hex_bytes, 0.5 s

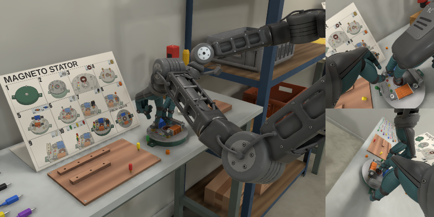R 60 466 972, 0 100 0, -79 0 -61, 86, tips 15 -4 125, 24 97 125, 6 98 126, -10 40 66. L -31 453 934, 9 99 9, 73 0 -68, 12, tips 15 -27 124, 15 -65 125, 6 -44 75, -10 -40 66. Base. Camera 529, 0 41 91, 100 -1 0

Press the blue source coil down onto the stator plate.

81B85483E8008008001878008008008008008008008008008008008007E380B8447FF815800DE3800800800800800800800800800800800800800800800
